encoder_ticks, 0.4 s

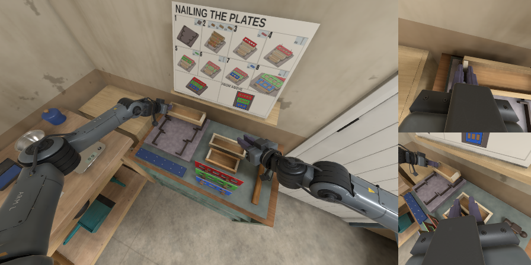R joints 79 65 -93 130 -21 -33 95, 523 -132 237, 72 48 -50, 55 -83 0, 22. L joints 73 38 -88 61 -28 -7 89, 773 273 105, 70 -24 -67, -29 -96 5, 11. Torso joints 389. Base. Head 8 58. Camera 228 10 728, 53 7 -85, 14 -99 0
2949,2789,989,3530,1807,1678,3128,22,2876,2484,1051,2743,1731,1970,3066,11,389,0,0,2048,2139,2707

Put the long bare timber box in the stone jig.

2949,2788,989,3529,1808,1678,3128,22,2863,2480,1053,2732,1745,1978,3061,0,389,0,0,2048,2138,2708
